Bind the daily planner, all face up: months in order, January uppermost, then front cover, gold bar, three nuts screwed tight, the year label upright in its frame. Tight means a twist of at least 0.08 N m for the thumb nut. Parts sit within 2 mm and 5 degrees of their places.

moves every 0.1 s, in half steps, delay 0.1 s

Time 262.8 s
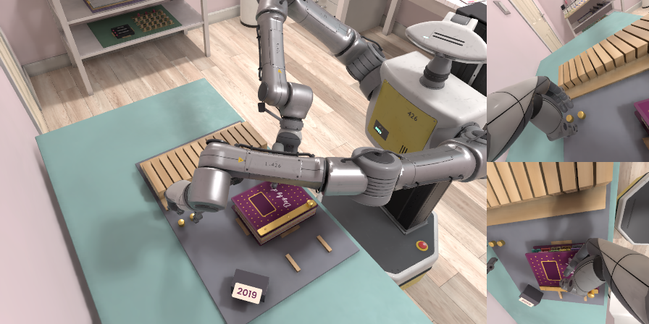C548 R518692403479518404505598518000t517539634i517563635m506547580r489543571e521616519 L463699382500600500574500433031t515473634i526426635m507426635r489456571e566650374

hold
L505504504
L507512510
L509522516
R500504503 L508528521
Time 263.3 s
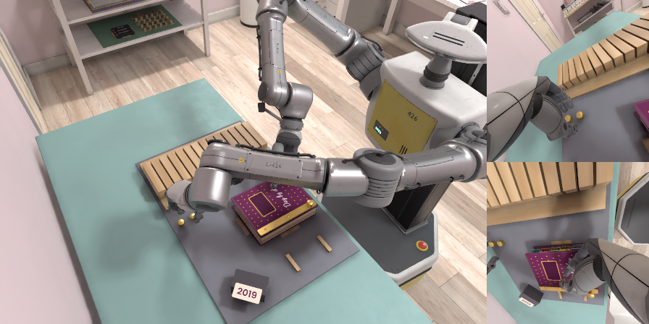C548 R518692403479518404505598518000t517539634i517563635m506547580r489543571e521616519 L463700383500600500574500433031t515473634i526426635m507426635r489456571e566650373

Rm500503504 L506528515500502500500
L505526507
L503520505
R501504502 L504514502
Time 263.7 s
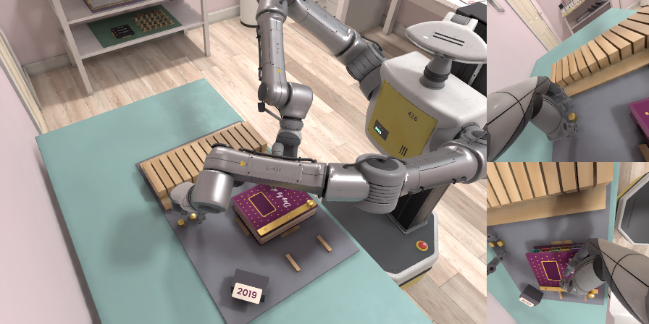C548 R518692403479518404505598518000t517539634i517563635m507547581r489543571e521616519 L464706386500600500574500432031t515473634i526426635m507426635r489456571e567651370

Rm500504503 L503506500e496504508
L503502500
hold
hold
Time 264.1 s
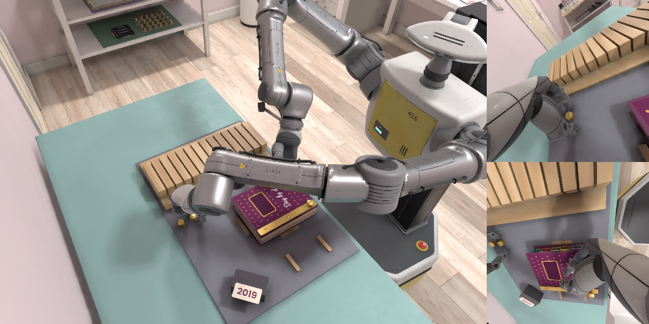C548 R518692403479518404504598517000t517539634i517563635m507547581r489543571e521615519 L464708386500600500574500433031t515473634i526426635m507426635r489456571e567651370

Rm499503503 Lt501497500i500503500m500504500
Lt501495500i500504500m500505500
Li500504500m500505500
Lt501495500i500504500m500505500
Lt501494500i500504500m500505500
